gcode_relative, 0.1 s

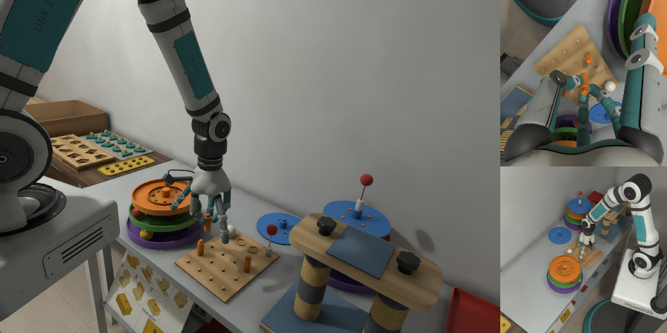R 412 -149 135, 0 -1 -100, 95 -31 0, 12, tips 0 -14 145, 99 -33 140, 9 12 145, -8 11 145, -91 -29 145. Base. Camera -172 -459 583, 86 31 -40, 37 -92 9

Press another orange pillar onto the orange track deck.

G91 G1 X9.1 Y15.7 Z12.1 A0.1 B0.1 C0.5 S0.0
M100 (thumb) 0.0 2.0 -1.5
M100 (middle) -1.0 -1.6 -1.6
M100 (ring) 1.5 -1.1 -1.5
